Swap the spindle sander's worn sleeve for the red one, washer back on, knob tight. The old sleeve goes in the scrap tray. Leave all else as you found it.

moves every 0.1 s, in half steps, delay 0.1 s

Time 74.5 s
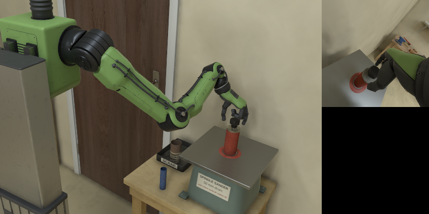C528 R580663546500600500594500466043t515507624i515587626m507543574r490540565e516635495

R461500487500508500500
R459500490500506500500i499494500
R456500500500498500500i499492500
R461500515500486500500i500490500
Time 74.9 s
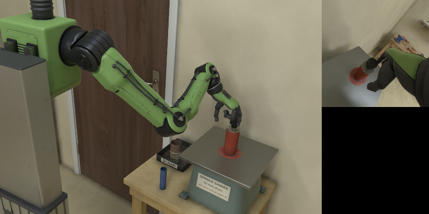C528 R572663544500600500593500464046t515507624i513593624m507543574r490540566e513637491

R469498529500480500500i502489501
R489498539502478500500i503490501
R508502543500478500500i503495501
R527504534500484500500i503501500
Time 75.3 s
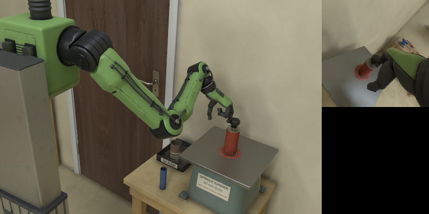C528 R568663549500600500597500478038t515507624i514577625m507543574r490540566e512639492

R538504521i503506500
R542504504500504500500i502510501
R539504487500512500500i500514501
R531504469500520500500i499517501
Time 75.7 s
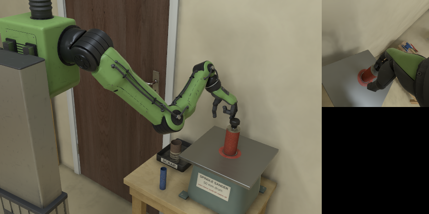C528 R575663553500600500598500478037t515507624i520575626m507543574r490540566e514637496

R518504457500524500500i498517499
R498504450498524502500i495513498
R478502458500520500500
R462498481500508500500i496497500
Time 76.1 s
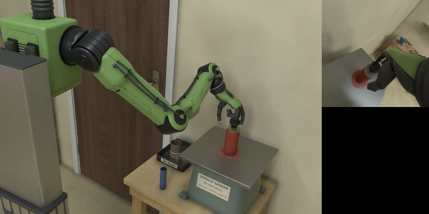C528 R576664544500600500593500464047t515507624i517595624m507543574r490540566e514636492

R458498502500498500500i497495501
R464500519500488500500i498493501
R475502528500480502500i500490501
R489502535500476502500i504488502
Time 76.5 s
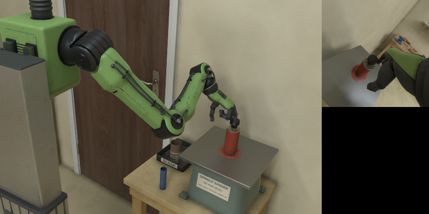C528 R569663545500600500595500470046t515507624i511593624m507543574r490540566e512639490

R506502545502476500500i504490501
R528504547502482500500i504496501
R541506532i503503500
R546506506500502500500i502508501
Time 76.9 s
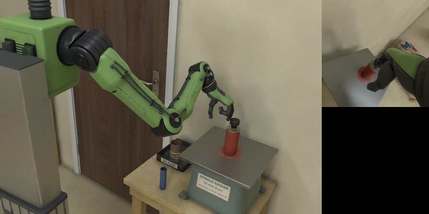C528 R572663553500600500598500481038t515507624i516576625m507543574r490540566e512638495

R542502484500510500500i500511500
R529502466500518500500i499513500
R514502457500524500500i498514499
R496502453498524500500i496509499
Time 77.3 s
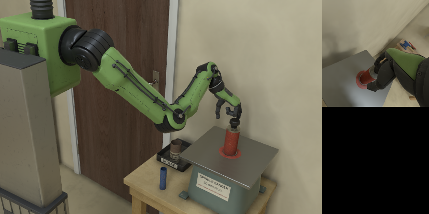C528 R578664549500600500596500471045t515507624i521592625m507543574r490540566e514636495

R477500462498518500500i495500500
R464498481500508500500i496495500
R458498502500498500500i496493500
R464500517500488502500i497493500
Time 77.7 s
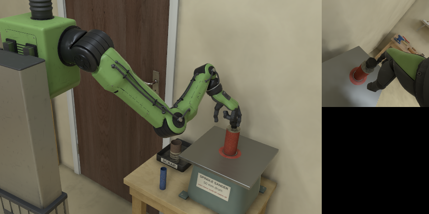C528 R572664544500600500594500465047t515507624i513595624m507543574r490540566e513638490

R473500528500480502500i499491501
R491500535500476500500i502490502
R508502545502476500500i503492501
R528504543500482500500
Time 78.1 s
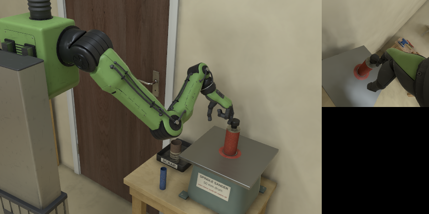C528 R568663548500600500597500477039t515507624i513579625m507543574r490540566e511639492

R540504530500492500500i502505500
R546506504500502500500i501509501
R541504486500512500500i501513500
R531504467500520500500i499516500
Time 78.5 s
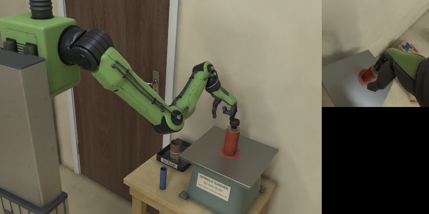C528 R575664553500600501598500479037t515507624i519574626m507543574r490540566e513637496

R522504458498524500500i498519500
R524504456498520502500i496515499
R525502466498514500500i495504499
R517496487i496497500
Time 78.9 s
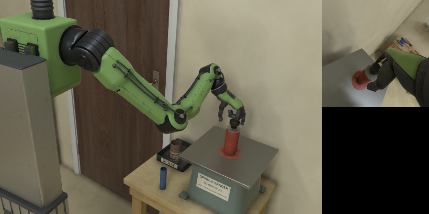C528 R580664545500600500594500466047t515507624i517594625m507543574r490540566e516635494

R504498504500502500500i498493500
hold
Ri501496500
R500500502500498500500
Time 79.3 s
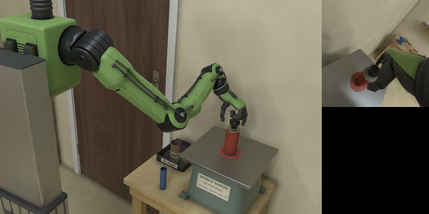C528 R581664546500600500594500466044t515507624i515588625m507543574r490540566e516635495

R500500524500482500500
R496500546500470500500
R483500537500478500500
R471500508500494500500
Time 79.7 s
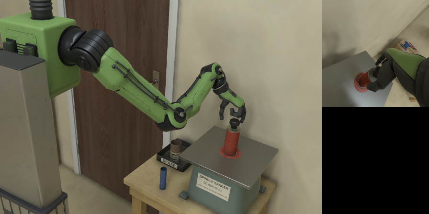C528 R580664552500600500598500479043t515507624i515587625m507543574r490540566e515635498

R481500482500508500500
R499498468500518500500
R497500462500524500500i498497500
R483500462500522500500i497494500
